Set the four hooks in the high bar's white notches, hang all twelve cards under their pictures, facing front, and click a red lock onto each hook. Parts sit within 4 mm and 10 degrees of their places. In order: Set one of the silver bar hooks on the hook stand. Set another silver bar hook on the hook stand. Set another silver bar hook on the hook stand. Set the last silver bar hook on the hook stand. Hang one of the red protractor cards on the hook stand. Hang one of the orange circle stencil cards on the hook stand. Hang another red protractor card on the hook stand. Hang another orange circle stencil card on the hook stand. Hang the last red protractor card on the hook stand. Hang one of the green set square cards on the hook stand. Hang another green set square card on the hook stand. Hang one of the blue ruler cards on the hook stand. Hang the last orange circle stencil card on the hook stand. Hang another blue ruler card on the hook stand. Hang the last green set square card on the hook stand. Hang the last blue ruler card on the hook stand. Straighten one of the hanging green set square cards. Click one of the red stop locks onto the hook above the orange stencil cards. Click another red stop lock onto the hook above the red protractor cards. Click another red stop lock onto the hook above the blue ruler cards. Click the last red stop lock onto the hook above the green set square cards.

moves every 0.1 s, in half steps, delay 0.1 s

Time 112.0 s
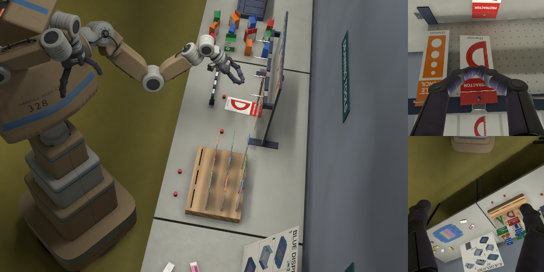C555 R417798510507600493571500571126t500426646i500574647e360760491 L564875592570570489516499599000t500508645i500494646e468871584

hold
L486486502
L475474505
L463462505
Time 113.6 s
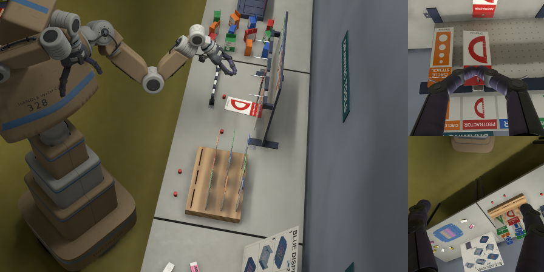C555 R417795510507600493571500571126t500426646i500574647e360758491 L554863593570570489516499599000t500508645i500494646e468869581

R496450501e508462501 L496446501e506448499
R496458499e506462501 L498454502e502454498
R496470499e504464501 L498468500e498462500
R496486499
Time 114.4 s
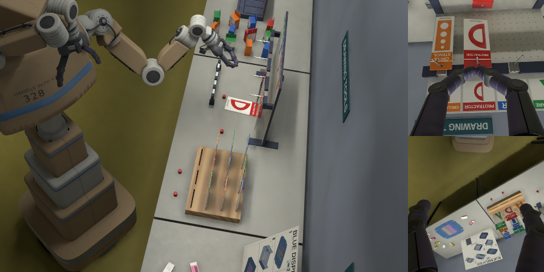C555 R417784510507600493571500571126t500426646i500574647e360746491 L554852593570570489516499599000t500508645i500494646e468856579

B500502497
B500510484
B500523466
B500534450
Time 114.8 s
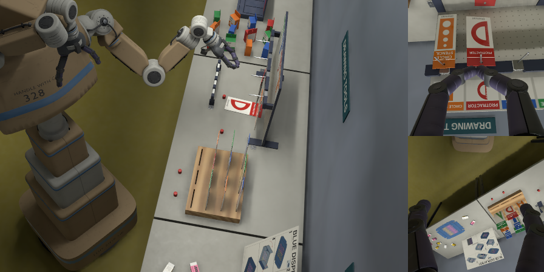C555 R417784510507600493573500569126t500426646i500574647e360746492 L556851589570570487519499598000t500508645i500494646e470856579

B500539442
B500537445
B500530456
B500517475
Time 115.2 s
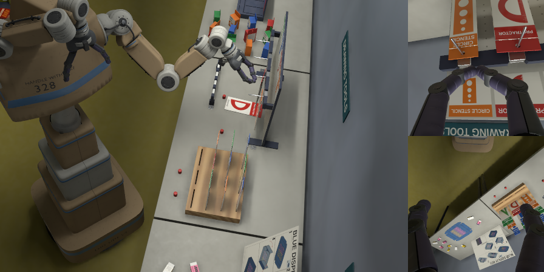C555 R424784514505600492582500557126t500426646i500574647e363746503 L573852571567571476534500594000t500508645i500494646e484856573

hold
hold
hold
hold
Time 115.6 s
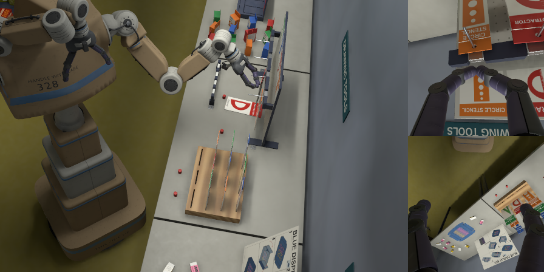C555 R422784513505600492584500554126t500426646i500574647e363746506 L574851565567570475537499593000t500508645i500494646e488856570

hold
hold
hold
hold
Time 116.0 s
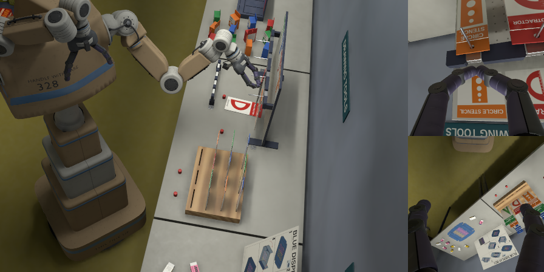C555 R424784514505600492584500554126t500426646i500574647e364746506 L575852566566570474536500593000t500508645i500494646e488856570

hold
hold
L485504506500500502500t500499499i500502499
L468514512501500504500t500512502i500489502
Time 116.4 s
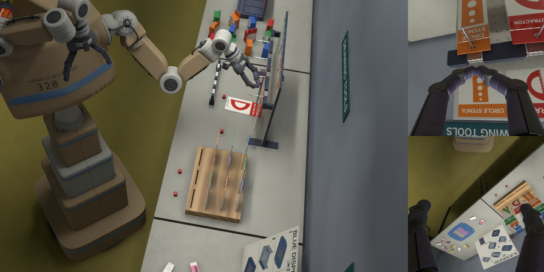C555 R423784513505600492584500554126t500426646i500574647e364746506 L575851566566570474536499593000t500508645i500494646e488856570

L443528521505500511500t500534503i500466503
L426544529506500515500t500545501i500453501
L423560536507498521500t500537499i500460499
L430574543509496525500t500520497
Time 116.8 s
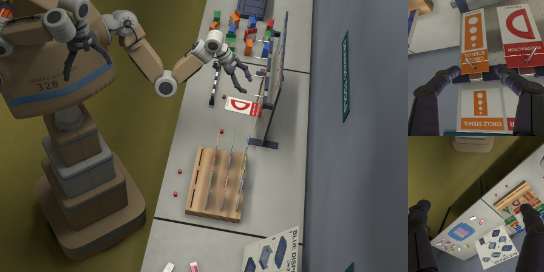C555 R423784513505600492584500554126t500426646i500574647e364746506 L563859570561576476536500593065t500543648i500461649e483860568

L439584549510496530500
L451588552510496532500
L459592555512496534500
L468594558511494536500
